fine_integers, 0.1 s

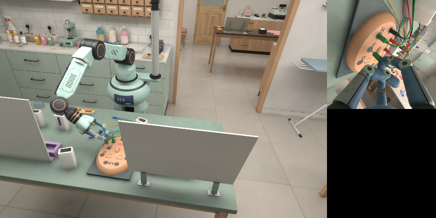R 618 74 98, 2 78 -62, 2 62 78, 14, tips 0 28 101, 7 3 143, -8 3 144. Base. Camera 1332 417 755, -84 -8 -54, -12 99 4
61789,7421,9831,360,28230,13575,1422,0,2845,10134,734,344,14349,-812,333,14383,0,0,0

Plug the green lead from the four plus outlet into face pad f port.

62292,8118,8833,398,28256,13632,0,0,2842,10206,-270,305,13799,179,203,13851,-10,11,0
